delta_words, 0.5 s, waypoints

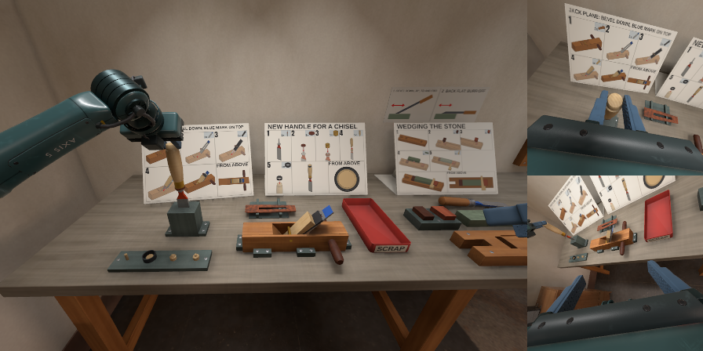R 333 180 218, -51 61 60, 85 43 30, 110. L -240 165 515, -6 63 77, 100 0 8, 26. Base. Camera 454, 0 45 90, 100 0 0

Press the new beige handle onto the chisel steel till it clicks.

R right 0 L down 6 tipaway 0 close 26 B500500500
